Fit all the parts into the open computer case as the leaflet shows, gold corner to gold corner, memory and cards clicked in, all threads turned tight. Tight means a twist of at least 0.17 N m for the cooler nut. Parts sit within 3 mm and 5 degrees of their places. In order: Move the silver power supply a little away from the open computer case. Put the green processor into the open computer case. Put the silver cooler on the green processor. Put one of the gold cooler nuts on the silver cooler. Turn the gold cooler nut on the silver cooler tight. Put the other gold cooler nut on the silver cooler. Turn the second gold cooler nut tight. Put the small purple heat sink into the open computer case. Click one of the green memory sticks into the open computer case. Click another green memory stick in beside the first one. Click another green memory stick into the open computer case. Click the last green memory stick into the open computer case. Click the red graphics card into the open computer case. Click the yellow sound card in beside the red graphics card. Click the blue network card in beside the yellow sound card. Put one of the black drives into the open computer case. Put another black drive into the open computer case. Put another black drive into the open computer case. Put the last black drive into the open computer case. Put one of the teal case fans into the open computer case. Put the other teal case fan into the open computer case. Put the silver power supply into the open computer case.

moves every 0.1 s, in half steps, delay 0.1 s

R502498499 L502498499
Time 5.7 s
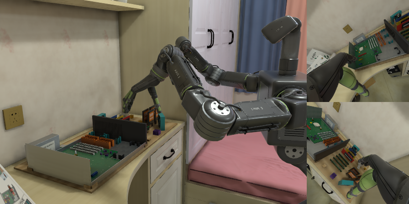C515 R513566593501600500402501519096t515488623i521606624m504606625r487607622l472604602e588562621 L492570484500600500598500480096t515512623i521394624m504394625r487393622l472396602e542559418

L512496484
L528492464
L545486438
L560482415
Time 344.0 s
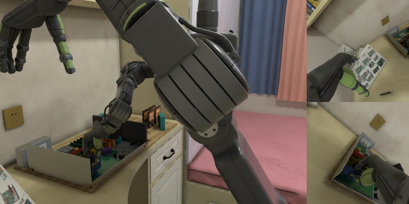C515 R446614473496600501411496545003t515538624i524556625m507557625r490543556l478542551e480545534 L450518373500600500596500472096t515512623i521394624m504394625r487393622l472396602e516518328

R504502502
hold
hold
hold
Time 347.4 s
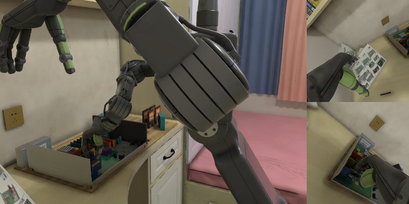C515 R447608473496600501410496544015t515532624i523562625m506562625r490539564l478539556e480541538 L450518373500600500596500472096t515512623i521394624m504394625r487393622l472396602e516518328

R534474605r500500502l500500502e537472598
R538482620r500500501e553474610
R539488623l500500502e567474609
R539488623501500498500e579468606
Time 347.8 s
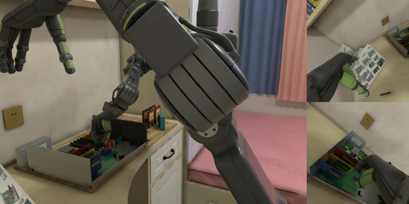C515 R453603493496600501410496544015t515532624i523562625m506562625r490540566l479539558e487536555 L450518374500600500596500472096t515512623i521394624m504394625r487393622l472396602e516518328

R539488623e594466602
R539488623499500497500e611468594
R539488623e626472586
R540490626e637476571
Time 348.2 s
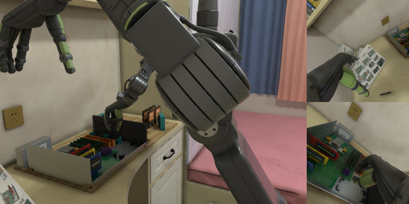C515 R461600520497600500410497544015t515532624i523562625m506562625r490540566l479539560e508529578 L450518373500600500596500472096t515512623i521394624m504394625r487393622l472396602e516518328

R540490626e645476557
R540490626501502498500
R540492626
R540498626
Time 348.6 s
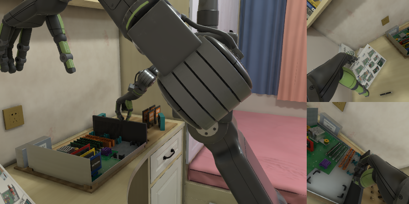C515 R469598547498600500410498544015t515532624i523562625m506562625r490540566l479539560e540524591 L451518374500600500596500472096t515512623i521394624m504394625r487393622l472396602e516518328

R538500625500500500500
R539504623
R539506623499500497500
R538506625
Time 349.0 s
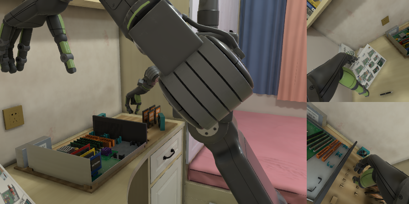C515 R477598574498600500411498545015t515532624i523562625m506562625r490540566l479539560e567524591 L451518374500600500596500472096t515512623i521394624m504394625r487393622l472396602e517518328

R537506622e549506485
R537506618e537508486
R532504604e521506492
R526504589501500498500
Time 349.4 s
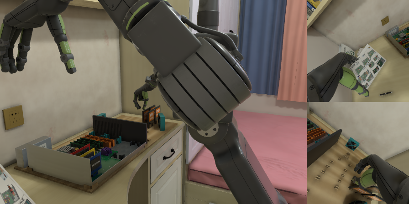C515 R487600604499600499411499545015t515532624i523562625m506562625r490540566l479539560e580525587 L451517374500600500596500472096t515512623i521394624m504394625r487393622l472396602e516518328

R519506564
R511508538
R504508520
hold
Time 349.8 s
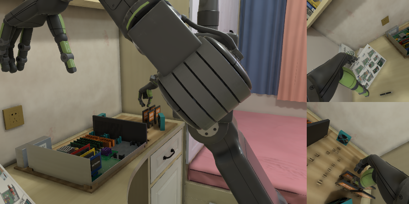C515 R490602616500600499411500545015t515532624i523562625m506562625r490540566l479539560e580525587 L451517374500600500596500472096t515512623i521394624m504394625r487393622l472396602e516518328

hold
hold
hold
hold
R497500497
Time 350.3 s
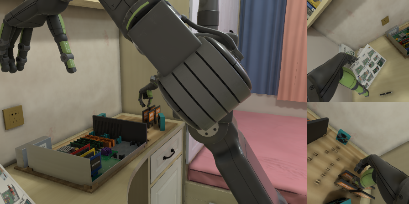C515 R490603617500600499411500545015t515532624i523562625m506562625r490540566l479539560e579525588 L451517374500600500596500472096t515512623i521394624m504394625r487393622l472396602e516518328

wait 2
R501498498
hold
R500500500
R498514499
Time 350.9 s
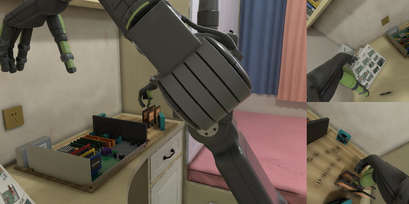C515 R490603617500600499411500545015t515532624i523562625m506562625r490540566l479539560e579525588 L451517374500600500596500472096t515512623i521394624m504394625r487393622l472396602e516518328

R499530497
R499530497
R498522499
hold
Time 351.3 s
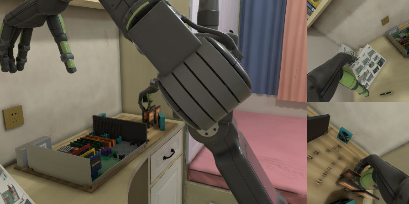C515 R490608616500600499411500545015t515532624i523562625m506562625r490540566l479539560e577525588 L451517374500600500596500472096t515512623i521394624m504394625r487393622l472396602e516518328

hold
hold
Rt500505500i500497500m500495500
hold
R500500500t500505500i500496500m500495500
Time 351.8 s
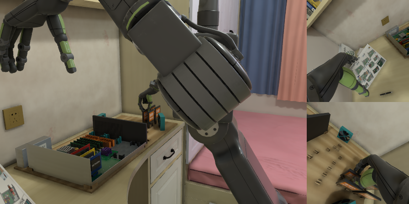C515 R490609616500600499411500545011t515534625i523561625m506559625r490540566l479539560e576525589 L451517374500600500596500472096t515512623i521394624m504394625r487393622l472396602e516518328

Rt500505500i500496500m500495500
Rt499505500i500496500m500498500
Rt499500500i500496501m500501500
Rt500504499i500499500m500497499
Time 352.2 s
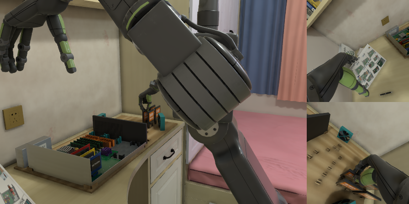C515 R490609616500600499411500545004t515537625i523557625m506556626r490540566l479539560e576525589 L451517374500600500596500472096t515512623i521394624m504394625r487393622l472396602e516518328

Rt501512496i499496498m500493497r500500498l500500499
Rt502520493i499493496m499490496r500500497l501500497
Rt502522491i498491496m499490495
Rm499489495r500500497
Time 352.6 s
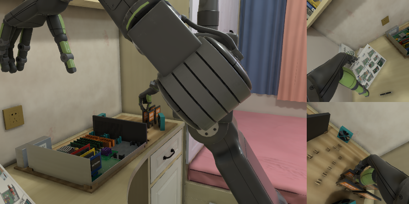C515 R490609616500600499411500545003t515538625i524556625m506556626r490540564l479539558e576525589 L451517374500600500596500472096t515512623i521394624m504394625r487393622l472396602e516518328

R501496498r500500497l501500498
R501486498l500500498
R500468500r500500497l500500498
R495452496500496500500l500500498
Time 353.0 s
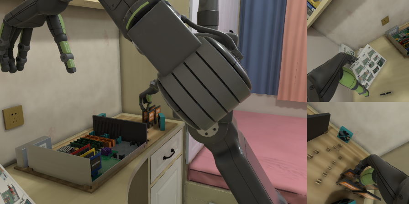C515 R490607616500600499411500545002t515539624i523556625m506556626r490540561l479539555e577525588 L451517374500600500596500472096t515512623i521394624m504394625r487393622l472396602e516518328

R486444487500490500500r500501497l500501498
R468444468501478498500
R441446440503458499500
R419446422504442500500i499490496r499501498l500501498
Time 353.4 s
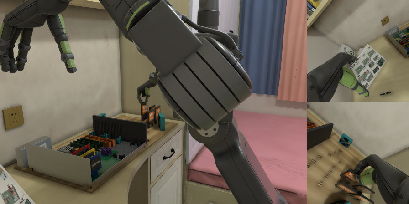C515 R487597613500600500407500537002t515539624i523556625m506556626r490540558l479540553e578524588 L451517374500600500596500472096t515512623i521394624m504394625r487393622l472396602e516518328

R411444416504438500500
R412444414504438500500
R414446413504436500500r500502499l500501499e417482513
R414448413504436502500e406476508 Le501498503
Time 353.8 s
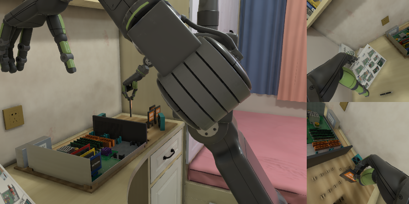C515 R468586595500600503400500492002t515539624i524556625m506556626r490541556l478541551e565523591 L451518374500600500596500472096t515512623i521394624m504394625r487393622l472396602e516518328

R412452414503436503500e396476501
R412466412504434502500
R411492409503432503500
R415526416503436503500
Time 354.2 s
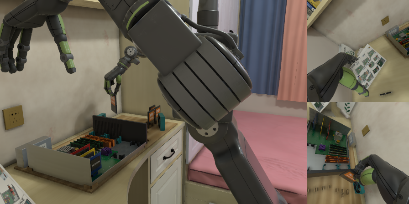C515 R449576576497600505416500445002t515539624i524556625m506556626r490543556l478542551e543518591 L451518374500600500596500472096t515512623i521394624m504394625r487393622l472396602e516518328

R427558428503446503500
R443576441503456503500e409538463
R460574458500466504500e428540465
R477560474500478504500e451534473
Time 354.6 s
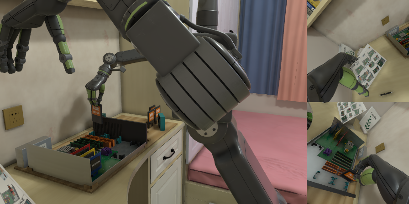C515 R430589558493600504449500414002t515539624i524556625m506556626r490543556l478542551e515526582 L450518374500600500596500472096t515512623i521394624m504394625r487393622l472396602e516518328

R492542490
R501524498t503520492
R504510502500500500500
hold
